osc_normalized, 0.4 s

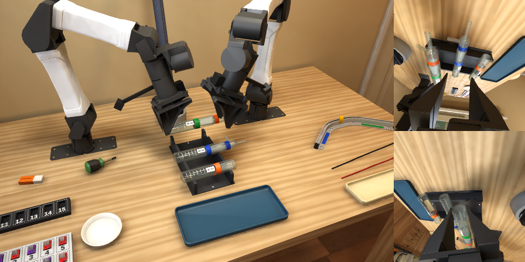R 186 -60 104, 24 24 -94, -96 -6 -26, 30. L 242 99 141, 2 -47 -88, 100 6 0, 50. Camera 895 -179 617, -77 23 -59, 29 96 -1

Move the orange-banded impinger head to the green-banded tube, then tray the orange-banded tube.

[-0.128, 0.040, -0.272, -0.008, 0.002, 0.003, 0.47, 0.374, -0.333, -0.164, 0.129, 0.004, -0.003, -0.33]
